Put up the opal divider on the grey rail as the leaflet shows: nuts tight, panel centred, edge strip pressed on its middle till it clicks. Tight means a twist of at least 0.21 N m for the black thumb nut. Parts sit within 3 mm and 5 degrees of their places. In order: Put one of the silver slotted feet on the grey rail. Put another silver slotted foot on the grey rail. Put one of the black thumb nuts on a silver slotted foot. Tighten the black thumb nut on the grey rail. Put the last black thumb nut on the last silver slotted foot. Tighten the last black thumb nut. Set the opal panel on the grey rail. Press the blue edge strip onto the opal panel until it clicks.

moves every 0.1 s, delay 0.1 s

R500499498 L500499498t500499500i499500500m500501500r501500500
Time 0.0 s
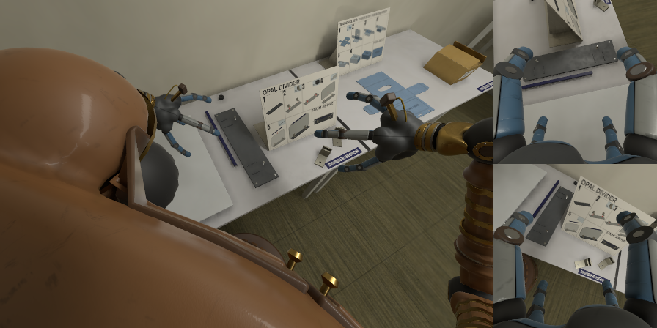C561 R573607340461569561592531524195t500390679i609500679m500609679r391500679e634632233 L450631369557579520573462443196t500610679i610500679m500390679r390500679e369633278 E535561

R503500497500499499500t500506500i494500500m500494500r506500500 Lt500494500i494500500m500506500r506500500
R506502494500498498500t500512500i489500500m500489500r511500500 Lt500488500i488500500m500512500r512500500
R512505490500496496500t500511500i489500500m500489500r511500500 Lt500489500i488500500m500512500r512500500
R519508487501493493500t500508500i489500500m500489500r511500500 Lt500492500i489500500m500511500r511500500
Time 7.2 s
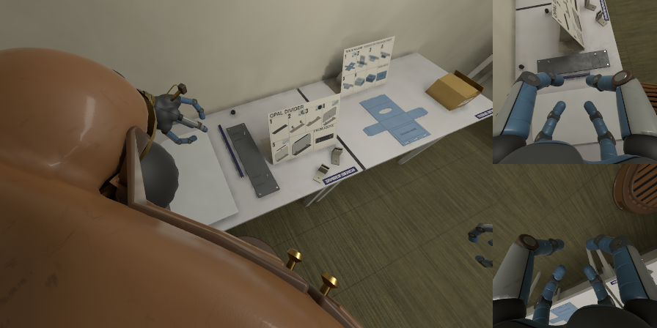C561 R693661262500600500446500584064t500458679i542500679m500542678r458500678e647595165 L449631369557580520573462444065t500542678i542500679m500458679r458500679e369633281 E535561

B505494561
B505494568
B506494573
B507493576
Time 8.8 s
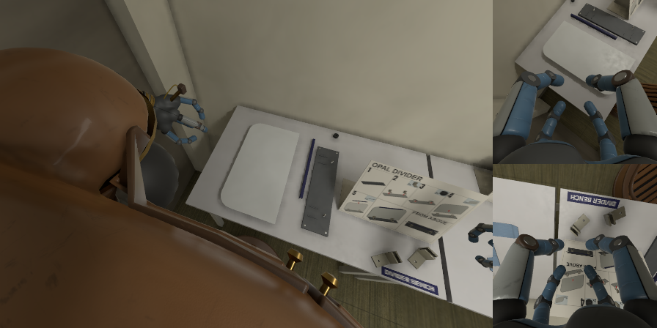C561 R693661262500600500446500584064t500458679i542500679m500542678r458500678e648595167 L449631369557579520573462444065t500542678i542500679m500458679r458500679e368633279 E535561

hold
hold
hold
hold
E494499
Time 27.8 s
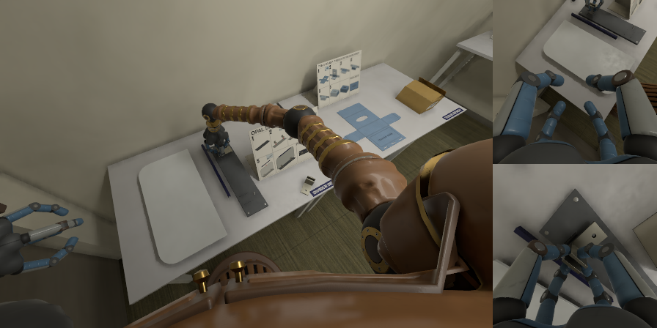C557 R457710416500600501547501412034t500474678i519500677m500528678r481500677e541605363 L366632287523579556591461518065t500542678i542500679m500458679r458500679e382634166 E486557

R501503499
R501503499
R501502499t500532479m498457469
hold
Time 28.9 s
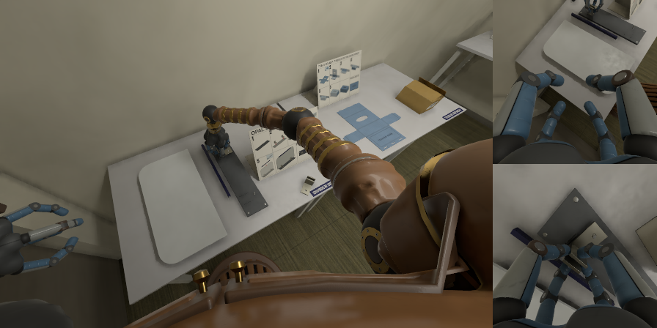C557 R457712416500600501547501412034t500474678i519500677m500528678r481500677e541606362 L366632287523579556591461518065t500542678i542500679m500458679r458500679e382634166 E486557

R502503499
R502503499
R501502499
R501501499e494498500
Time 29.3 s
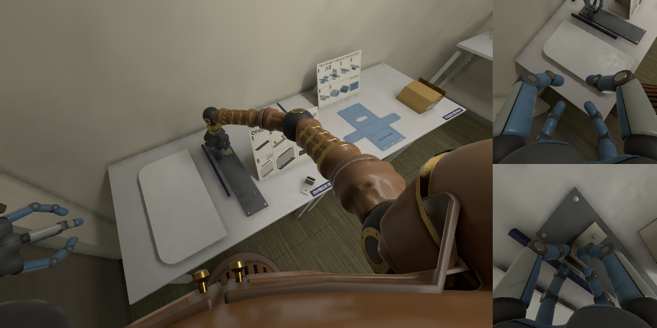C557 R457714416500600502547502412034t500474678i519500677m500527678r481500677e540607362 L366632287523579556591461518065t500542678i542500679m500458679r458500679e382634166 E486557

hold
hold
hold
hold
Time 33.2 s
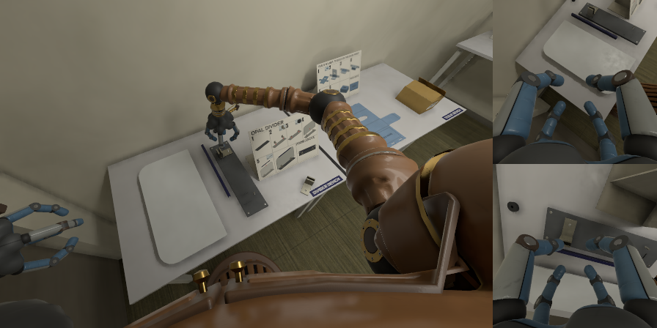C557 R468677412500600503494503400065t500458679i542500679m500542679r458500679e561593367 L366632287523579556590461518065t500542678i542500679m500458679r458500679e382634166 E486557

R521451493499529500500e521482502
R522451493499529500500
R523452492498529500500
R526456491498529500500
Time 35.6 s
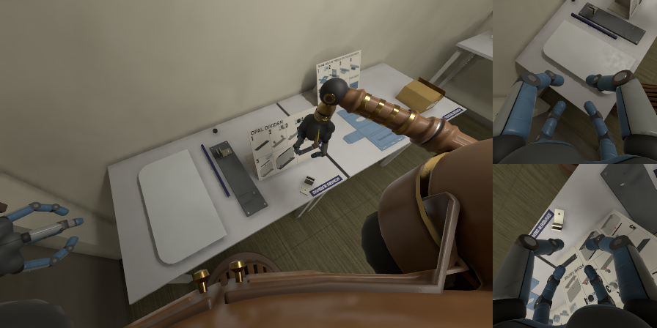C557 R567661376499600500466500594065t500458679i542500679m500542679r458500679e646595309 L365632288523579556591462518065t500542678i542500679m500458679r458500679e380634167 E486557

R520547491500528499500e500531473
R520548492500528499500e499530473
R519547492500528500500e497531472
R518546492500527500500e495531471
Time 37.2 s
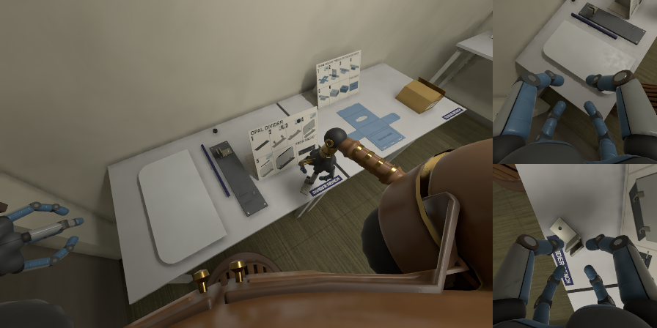C557 R583703370500600500548500588065t500458679i542500679m500542679r458500679e641623285 L365632288523579556591462518065t500542678i542500679m500458679r458500679e380634167 E486557

R500513499t500504499i496500499m500495499r505500499
R500520499t500512495i483500493m500482493r517500493
R500523498t500502499i498500499m500497499r502500499
R500522498t500508498i490500497m500489496r510500497
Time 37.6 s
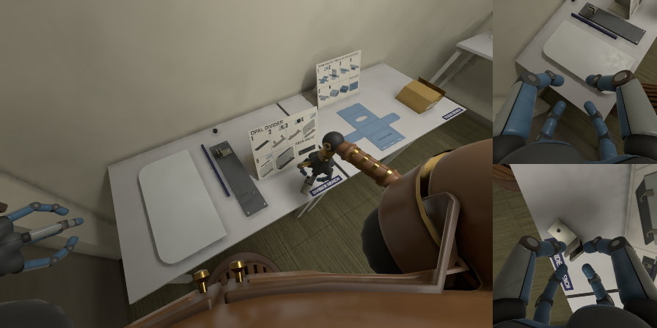C557 R583711370500600499548500588044t500467676i531500675m500530675r469500675e639626284 L365632288523580556591462518065t500542678i542500679m500458679r458500679e380634167 E486557

R501519499t500495503i507500504m500508504r493500504
R500513499e498502500
R500507499
hold
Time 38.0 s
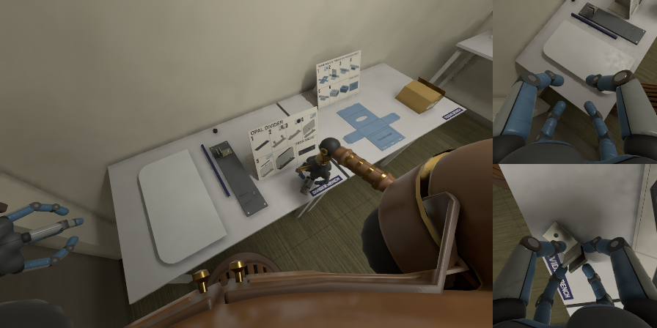C557 R583718370500600499548500588054t500463679i537500678m500536679r463500678e638628284 L365632288523579556591462518065t500542678i542500679m500458679r458500679e380634167 E486557

R500500499
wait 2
Rt500503500i498500500m500497500r503500500
Rt500509500i492500500m500491500r508500500
Rt500512500i488500500m500487500r512500500
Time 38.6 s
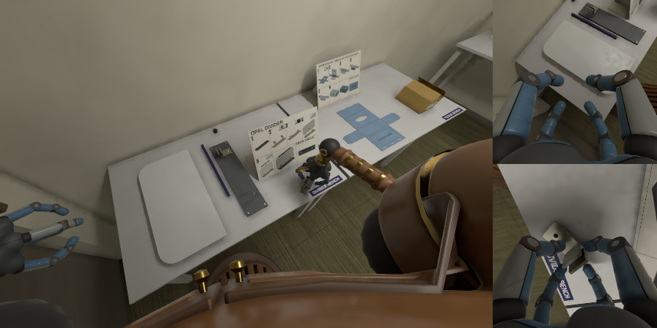C557 R583718370500600500548500588055t500462679i538500679m500538679r462500679e638628284 L365632288523579556591462518065t500542678i542500679m500458679r458500679e380634167 E486557

Rt500513500i488500500m500487500r512500500
Rt500513500i488500500m500487500r513500500
Rt500504499i495500498m500496498r505500498
Rt500506494i483500490m500487491r517500490
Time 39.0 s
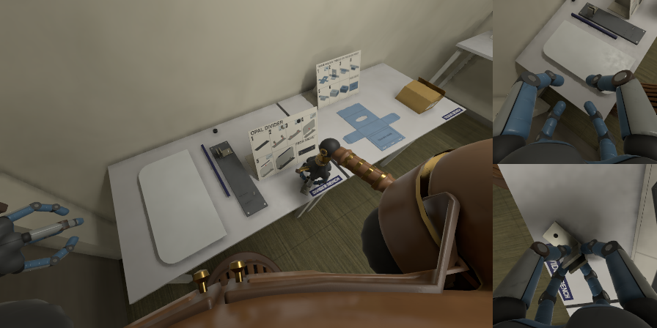C557 R583718370500600500548500588025t500478679i529500681m500523680r471500681e638628284 L365632288523579556591462518065t500542678i542500679m500458679r458500679e380634167 E486557

Rt500515488i469500480m500475482r531500479
Rt500522485i460500473m500468477r540500472
Rt500520487m500471480r539501474
hold
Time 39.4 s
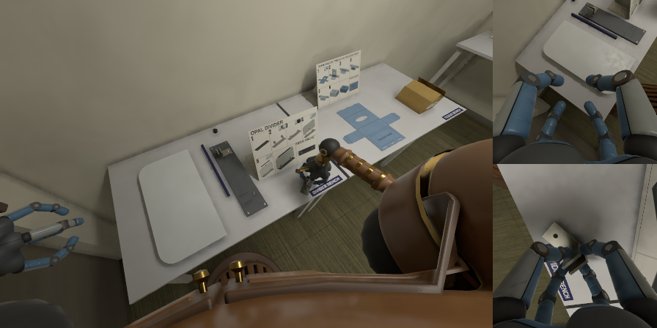C557 R583718370500600500548500588018t500480676i527500679m500518676r473500679e638628284 L365632288523580556591462518065t500542678i542500679m500458679r458500679e380634167 E486557

Ri462500475r538500475
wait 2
R500494499
R499488499500498500500
R496481498500495500500
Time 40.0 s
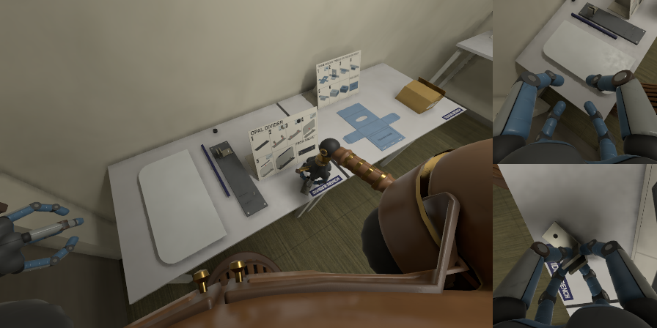C557 R583717370500600500548500588018t500480676i527499679m500518676r473500679e638627284 L365632288523580556591462518065t500542678i542500679m500458679r458500679e380634167 E486557

R492474497500491500500
R487466495500485501500i462501474m499472481
R483460494500480501500
R478458493499475500500e512472522
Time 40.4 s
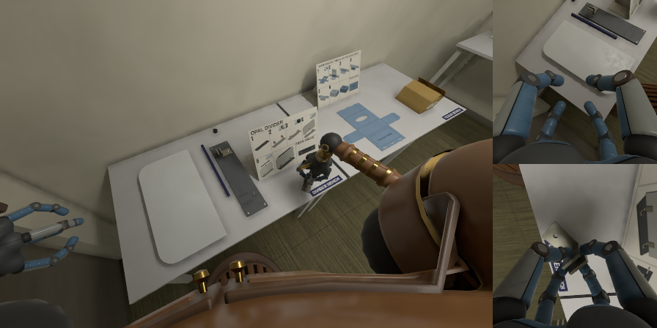C557 R579704369500600500531500595018t500481676i527500678m500518676r473499679e642620287 L365632288523579556591462518065t500542678i542500679m500458679r458500679e380634167 E486557

R474458493499471500500
R471461492499469500500
R467466490500469500500
R463473489500469500500i462500475m500473482r539500474
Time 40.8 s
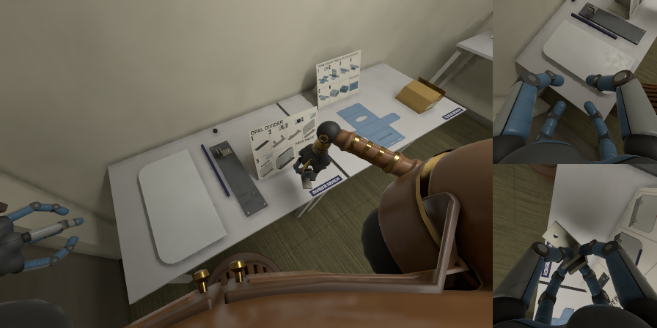C557 R569688366500600500493500600018t500481676i527500678m500518676r473499679e645611296 L365632288523579556591462518065t500542678i542500679m500458679r458500679e380634167 E486557

R460480488499469500500
R456487487499469501500e486487539
R453492486499469501500e482490540
R451496486500470500500e477495541
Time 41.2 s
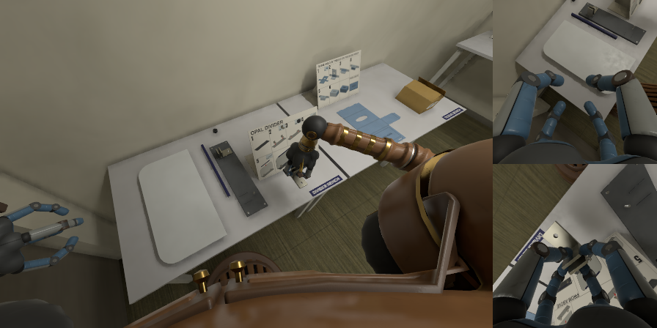C557 R549679361500600500443500582018t500481676i527500678m500518676r473499679e640603315 L365632288523580556591462518065t500542678i542500679m500458679r458500679e380634167 E486557

R451498485500470500500e472497542
R452501485500469501500i461499474e469498540
R453504485499469501500e466498539
R455509486500469500500
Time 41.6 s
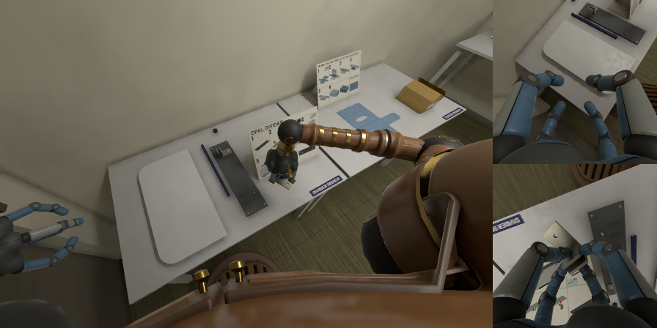C557 R530679356500600500415500552018t500481676i527500678m500518676r473499679e630602329 L365632288523580556591462518065t500542678i542500679m500458679r458500679e381634167 E486557

R457515487500470501500
R461521488500470501500
R465526489500469501500m500474483
R469531491500470501500
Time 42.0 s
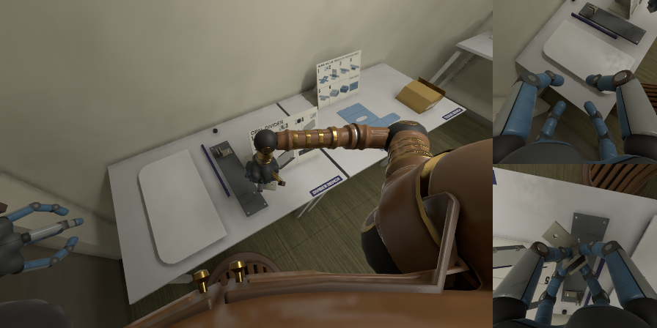C557 R511686350500600500400500507018t500481676i527500678m500518676r473499679e614603344 L365632287523580556591462518065t500542678i542500679m500458679r458500679e381634167 E486557

R473533491500473501500
R479529493500477501500
R484523494500482501500
R489516496501487501500
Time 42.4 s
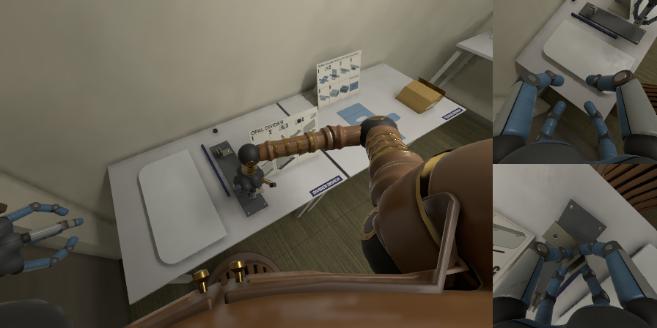C557 R498700347500600499406500466018t500481676i527500678m500518676r473499679e599606352 L365632287523580556591462518065t500542678i542500679m500458679r458500679e381634167 E486557

R494509497501492501500
R498504498
R500501499500499500500
hold
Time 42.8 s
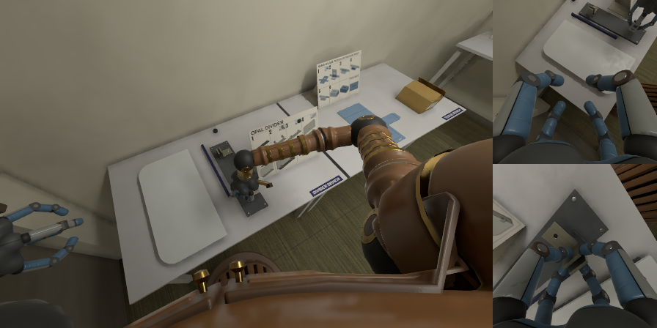C557 R494705346500600500412500453018t500481676i527500678m500518676r473499679e595607353 L365632287523579556591461518065t500542678i542500679m500458679r458500679e381634167 E486557

hold
Rt500519488i461499473m500475484r539500473
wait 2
R502501499
R502503498501501500500e499499501
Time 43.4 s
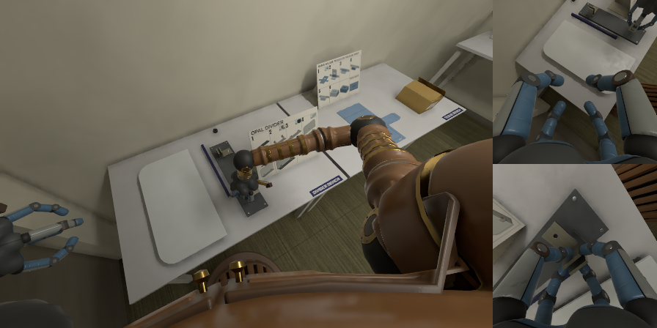C557 R494706346500600500412500453018t500481676i527500678m500518676r473500679e594607354 L365632287523579556591461518065t500542678i542500679m500458679r458500679e381634167 E486557

R501504498
R501503499
R501503499
R501502499
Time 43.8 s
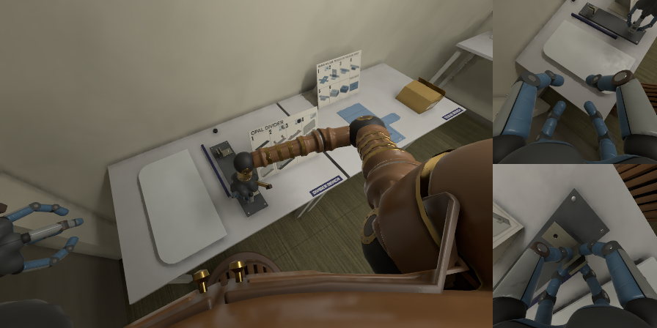C557 R494708346500600500412500453018t500481676i527500678m500518676r473500679e594607354 L365632287523579556591461518065t500542678i542500679m500458679r458500679e381634167 E486557

hold
hold
R502499500i460499472m500476485r540499472
hold
hold
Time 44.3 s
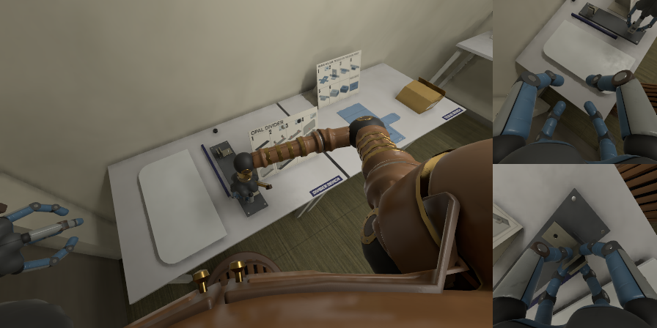C557 R495708346500600501412500453018t500481676i527500678m500518676r473499679e594608354 L365632287523579556591461518065t500542678i542500679m500458679r458500679e381634167 E486557

R501499499
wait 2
R501500499
R501500499500499500500
R501501499
R501503499
R501504499
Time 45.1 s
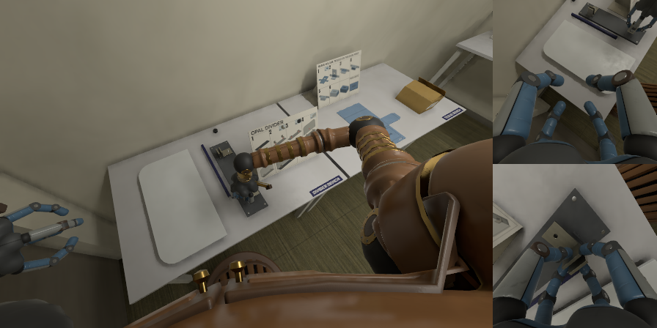C557 R494709346500600500412500452018t500481676i527500678m500518676r473499679e594608354 L365632287523579556591461518065t500542678i542500679m500458679r458500679e381634167 E486557

R501504499
R501504500t500518488m500477486
R501504500
R501504499
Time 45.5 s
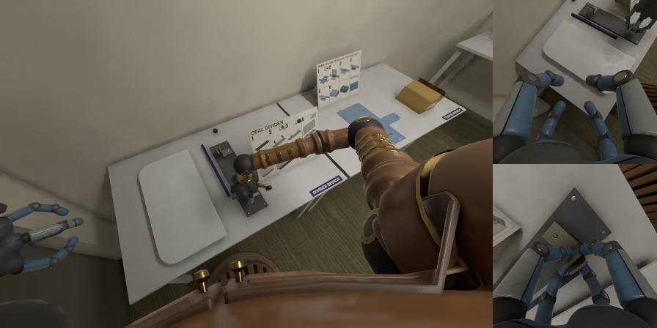C557 R494711345500600500412500452018t500481676i527500678m500518676r473499679e593609353 L365632287523579556591461518065t500542678i542500679m500458679r458500679e381634167 E486557

R501503499
R501502499
hold
hold
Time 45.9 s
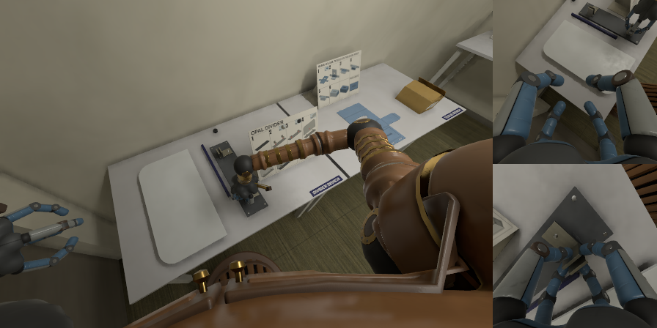C557 R494713345500600500412500453018t500481676i527500678m500519676r473499679e593610353 L365632287523579556591461518065t500542678i542500679m500458679r458500679e381634167 E486557

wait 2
R501500500501500499500
R501501500
R501503499t500518489i459498471m500478487r541499471
R501504499
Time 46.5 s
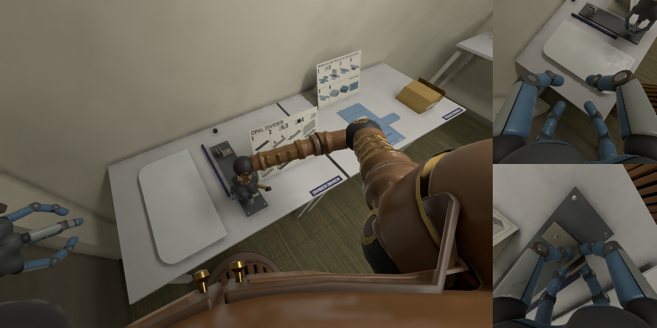C557 R494713346501600501412501452018t500481676i527500678m500519676r473499679e592610353 L365632287523579556591461518065t500542678i542500679m500458679r458500679e381634167 E486557

R501504499
R501503499
R501503499
hold
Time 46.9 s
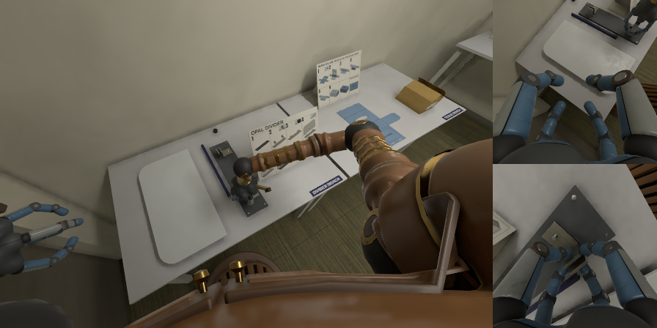C557 R494716346501600501412501453018t500480676i527499678m500518676r473499678e592611353 L365632287523579556591461518065t500542678i542500679m500458679r458500679e381634167 E486557

hold
R501499499
hold
hold
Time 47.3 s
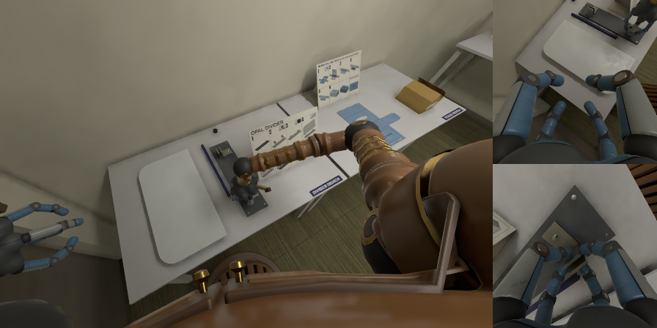C557 R494715345501600501412501453018t500480676i527499678m500518676r473499678e592611353 L365632287523579556590461518065t500542678i542500679m500458679r458500679e381634167 E486557

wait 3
Ri459499470m500479488
hold
Rt500513492i469499481m500485492r531499481
Rt500504498i490500496m500495498r510500496
Rt500499500i501500500m500501500r499500500
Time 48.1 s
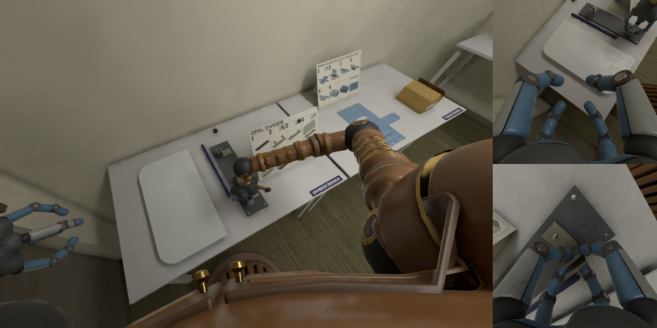C557 R494715345501600501412501452019t500480676i527499678m500519676r473499679e592611353 L365632287523579556591461518065t500542678i542500679m500458679r458500679e381634167 E486557

Rt500499500m500501500
Rt500499499i501500499m500502499r499500499
Rt500498499i501500499m500502499r499500499
Rt500493501i505500500m500509501r495500500
Rt500486502i512500500m500516502r488500500
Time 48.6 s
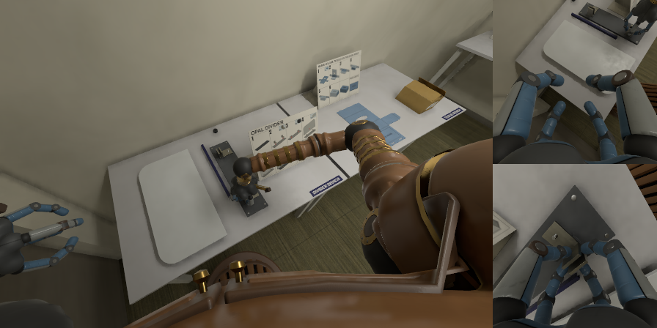C557 R494715345501600501412502453024t500477676i530499678m500521676r470499679e592611353 L365632287523579556591461518065t500542678i542500679m500458679r458500679e381634167 E486557

Rt500487502i510501500m500514502r491501500
Ri504501500r496501500
Rt500497501m500504501
Rt500498501m500502501
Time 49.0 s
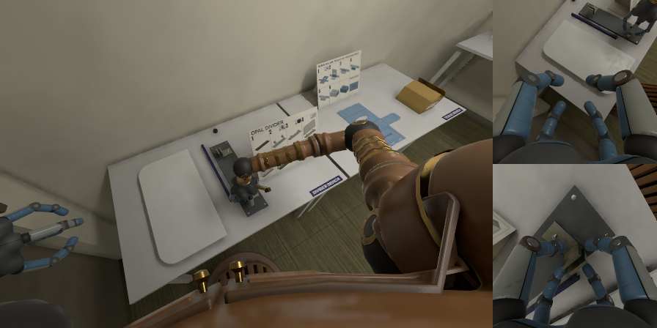C557 R494715345501600501412502453053t500463678i540500678m500536678r461500679e592611353 L365632287523579556591461518065t500542678i542500679m500458679r458500679e381634167 E486557

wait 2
R502497500t500497500i503500500m500504500r497500500
R502492501500501500500t500496500
R505485503501503501500t500497500r497500500
R508479506502506503500
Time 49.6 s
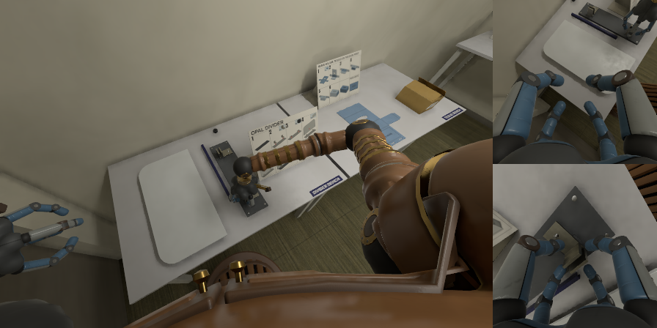C557 R495714346501600501412502453062t500459679i541500678m500541679r459500679e592610353 L365632287523579556591461518065t500542678i542500679m500458679r458500679e381634167 E486557

R512472511503511505500
R517469515503515506500
R522469520504519508500
R525470524505522510500
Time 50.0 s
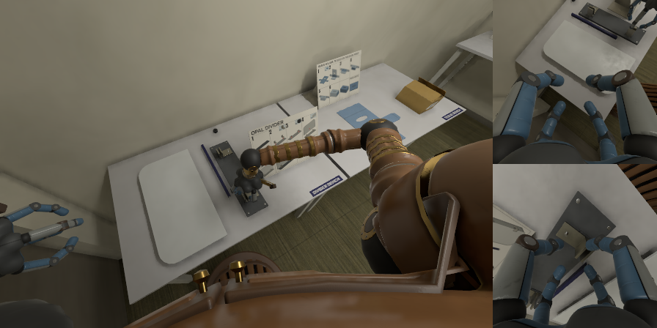C557 R500701352494600506404496471064t500458679i542500678m500542679r458500679e609606346 L365632287523579556590461518065t500542678i542500679m500458679r458500679e381634167 E486557

R528471526505524511500
R528471527505525512500
R528472527504525513500
R528472528503524514500
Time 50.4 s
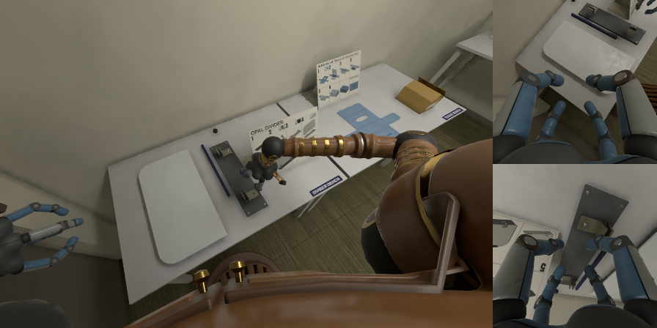C557 R510689362483597517402482502064t500458679i542500678m500542679r458500679e623606334 L365632287523579556591461518065t500542678i542500679m500458679r458500679e381634167 E486557

R527472527502524515500
R528472527502524515500
R528472527501523516500e522509456
R527472527500523517500e517510458
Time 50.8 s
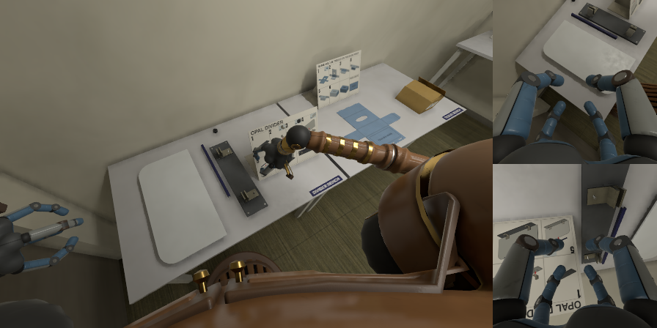C557 R522677375471591528415461536064t500458679i542500678m500542679r458500679e637610313 L365632288523579556591461518065t500542678i542500679m500458679r458500679e381634167 E486557

R527472527500522517500
R527472527499521518500
R527472527498521519500
R527473527498521519500
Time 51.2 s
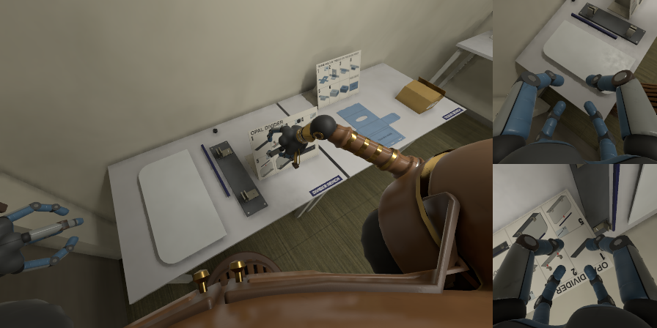C557 R535662390458581541449442564064t500458679i542500678m500542679r458500679e643616292 L365632288523579556591461518065t500542678i542500679m500458679r458500679e380634167 E486557

R527473527498520519500
R527473527497519520500
R526473526497518520500
R524475524497516519500e494513488
